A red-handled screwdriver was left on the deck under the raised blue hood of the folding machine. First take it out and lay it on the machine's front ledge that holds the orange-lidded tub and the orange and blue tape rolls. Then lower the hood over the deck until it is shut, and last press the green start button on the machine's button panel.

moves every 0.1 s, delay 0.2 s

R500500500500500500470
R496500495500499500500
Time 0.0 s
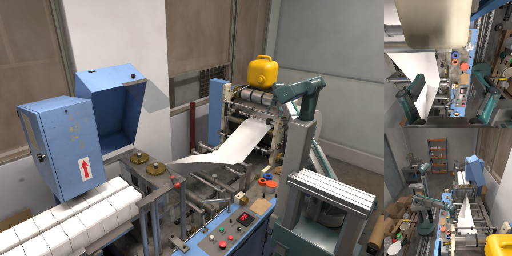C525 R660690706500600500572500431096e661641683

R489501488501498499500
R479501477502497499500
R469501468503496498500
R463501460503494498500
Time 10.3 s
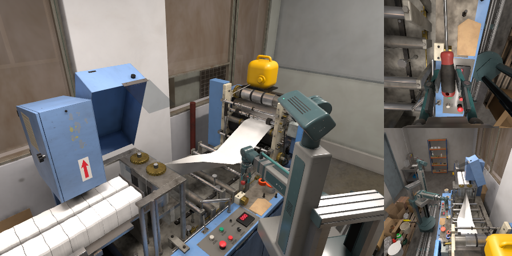C525 R592767601505600507577500436032e600712576

R529547534501504499500
R526544531501503499500
R522539527500503499500
R518531521500502500500
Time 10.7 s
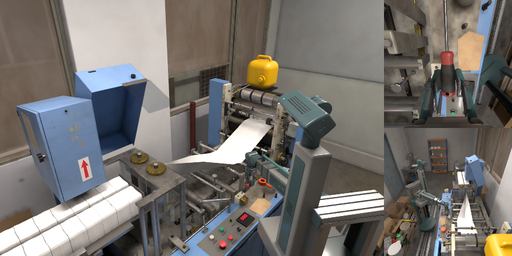C525 R603784613506600506573500432032e608726588

R513522515500502500500
R507512508
hold
hold
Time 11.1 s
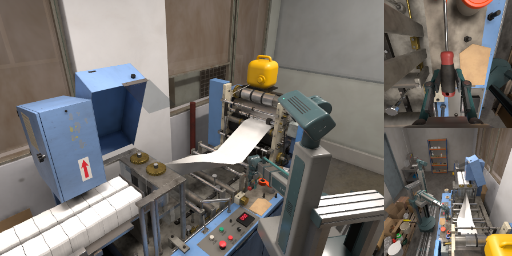C525 R609795621506600506571500430032e611734594

R500500500
hold
R500501500
R501507502
R502515503
R503525505
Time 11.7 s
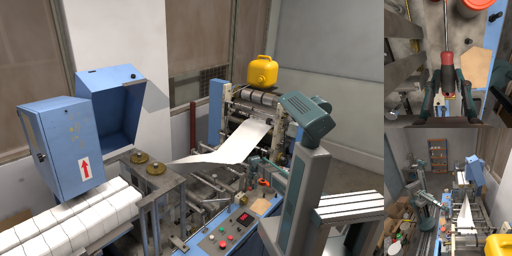C525 R609796621506600506571500430032e612734594

R503532507
R503534506
R502532506
R502526503
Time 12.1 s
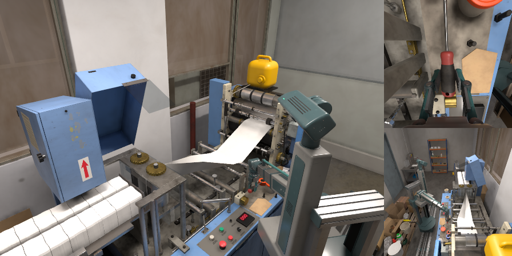C525 R610804623506600506571500430032e612743596

R501521502
R501517500
R500513500
R500508500
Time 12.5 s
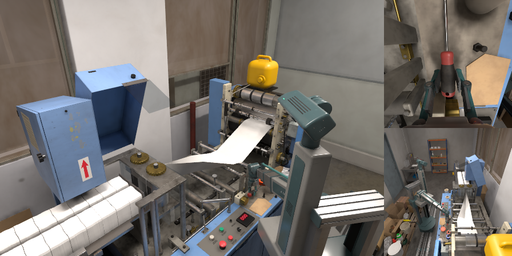C525 R611814624506600506571500430032e613750598

hold
hold
hold
R500500500500500500516
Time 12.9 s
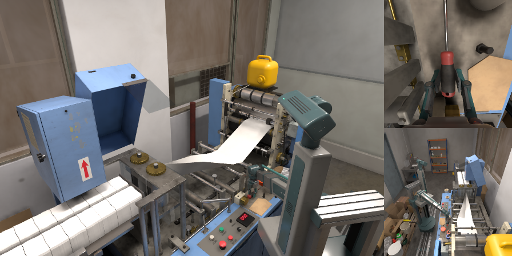C525 R611816624506600506571500430032e613752598

hold
hold
hold
hold
hold
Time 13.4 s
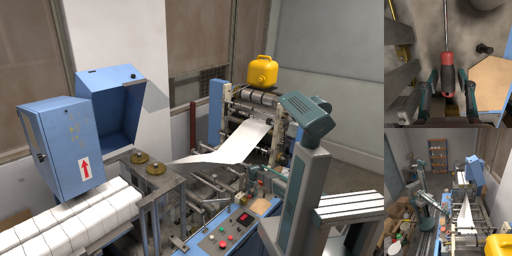C525 R611816624506600506571500430048e613752598

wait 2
R500490499
R500478498
R499464497
R498454496501499500500
R495447495501498499500
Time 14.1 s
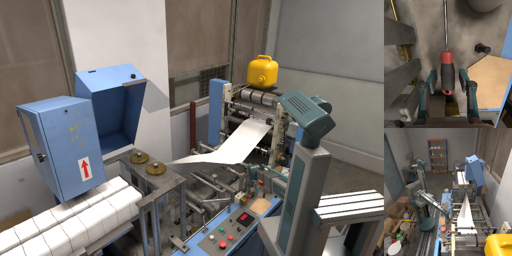C525 R611812624506600506571500430048e613747597

R492443493502497499508
R487442491502496499500
R484441488503494498500
R479441486504492498500
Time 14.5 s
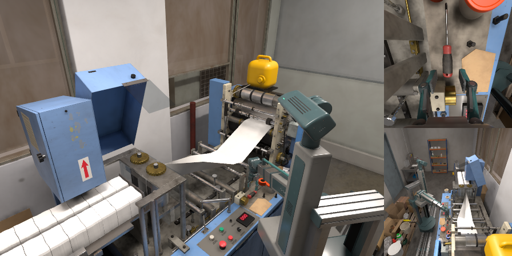C525 R609794622507599508573500431048e610730593

R476441485505491498500
R474441484505491498500
R474441484505491497500
R473441484505490497500
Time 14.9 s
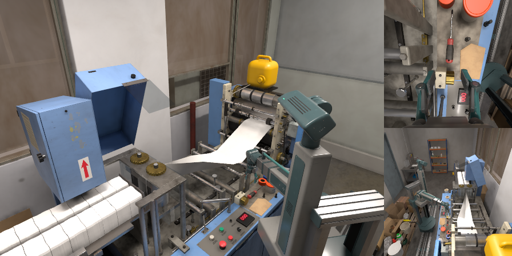C525 R602773617508599513579502438056e604714585

R474441484505490497500
R474441484505490498500
R474441484504491498500
R473441484504490498500
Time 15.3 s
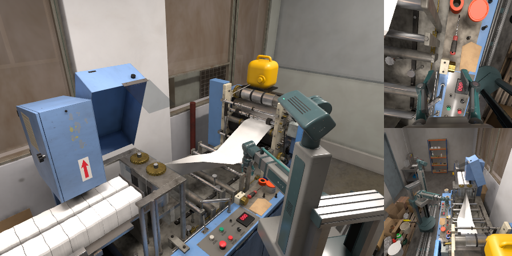C525 R593752611509597520585503448056e596697576

R472441485505490497500
R472441485505490497500
R471441486505491498500
R470442487505491498500
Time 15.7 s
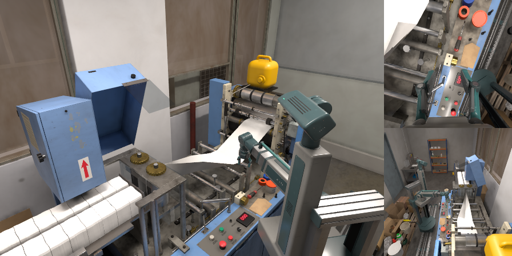C525 R583732606509596527591503458056e588681568

R469442488506490498500
R468442488506490498500
R467442489506490499500
R467442490506490499500
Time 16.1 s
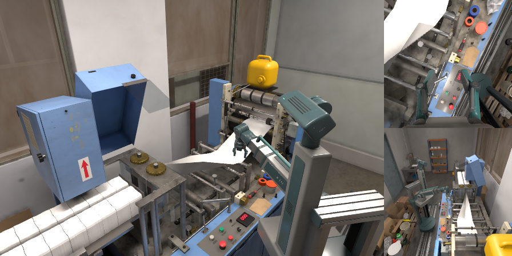C525 R573711601508594534595503469056e580665562

R466443491506490499500
R465443491506490499500
R463444492506489500500
R462444493506489500500
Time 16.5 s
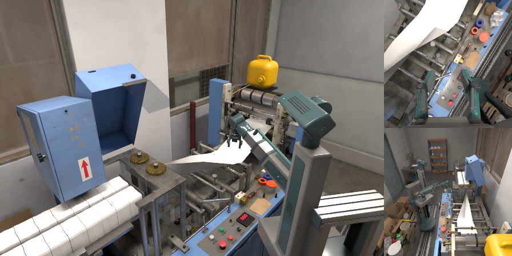C525 R562691597505591542598503480056e572650556

R462444493507489500500
R461444494507490500500
R460445494507490500500
R459446496507490501500
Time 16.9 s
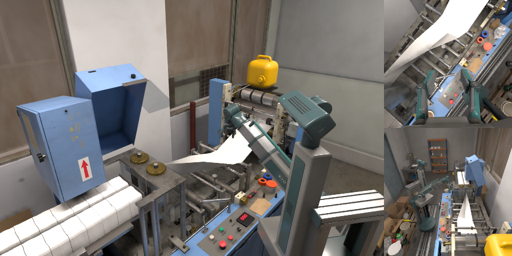C525 R549672595500587549600504494056e563634552

R459446497507489501500
R458447497507489501500
R457447497507489501500
R457448498507489501500
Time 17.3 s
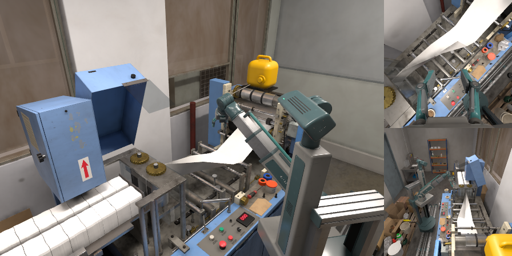C525 R537655593494584555600505504056e555623549

R457448499507489502500
R456449499508489502500
R456449499508490502500
R456449499508490502500
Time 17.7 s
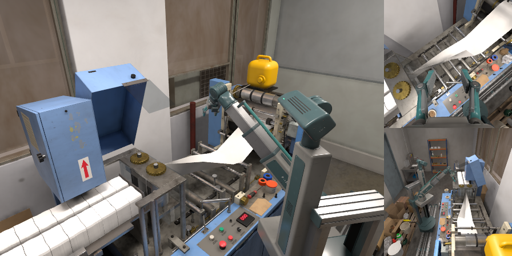C525 R520634592484578561598505520056e543605546

R456449499507489502500
R456448499507489502500
R456449499507489502500
R455449499507489502500
